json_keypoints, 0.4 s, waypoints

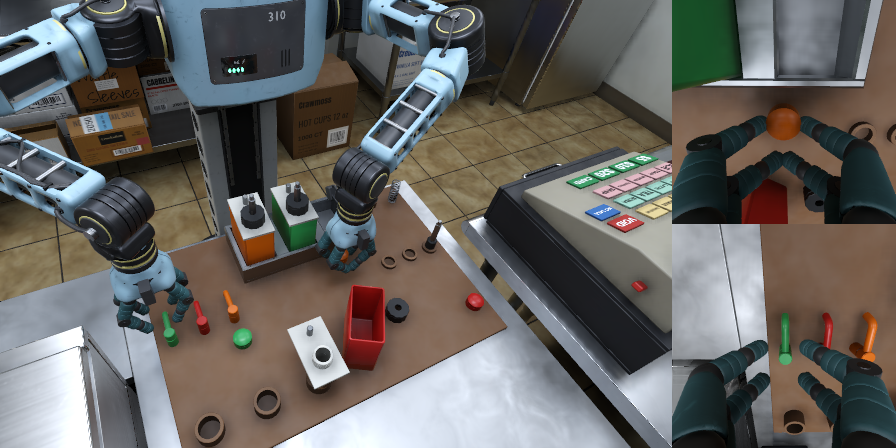R 462 -306 83, 8 0 -100, 0 100 0, 28, tips 18 -22 131, 19 22 131, -19 22 131, -19 -22 131. L 476 31 56, 0 0 -100, 1 100 0, 26, tips 18 20 130, 19 -22 131, -19 -7 126, -19 5 126. Base. Camera 862 -257 703, -55 36 -75, 46 88 9
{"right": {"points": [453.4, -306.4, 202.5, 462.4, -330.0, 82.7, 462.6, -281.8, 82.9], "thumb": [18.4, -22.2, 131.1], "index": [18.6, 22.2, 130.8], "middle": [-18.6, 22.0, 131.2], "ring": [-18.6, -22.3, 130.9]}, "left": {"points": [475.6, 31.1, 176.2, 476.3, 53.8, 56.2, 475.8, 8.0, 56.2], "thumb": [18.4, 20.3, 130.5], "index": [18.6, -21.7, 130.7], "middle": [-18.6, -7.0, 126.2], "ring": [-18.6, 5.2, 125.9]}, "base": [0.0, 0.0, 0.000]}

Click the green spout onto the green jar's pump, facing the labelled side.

{"right": {"points": [453.1, -306.6, 202.4, 462.2, -330.4, 82.7, 462.3, -281.8, 82.9], "thumb": [18.4, -22.8, 131.1], "index": [18.6, 22.3, 130.9], "middle": [-18.6, 22.2, 131.1], "ring": [-18.6, -22.6, 131.0]}, "left": {"points": [464.4, 2.9, 284.7, 465.9, 18.9, 164.7, 461.9, -11.6, 164.6], "thumb": [18.4, 11.3, 127.5], "index": [18.6, -6.8, 125.7], "middle": [-18.6, -8.3, 126.3], "ring": [-18.6, 6.4, 126.0]}, "base": [0.0, -0.1, 0.000]}
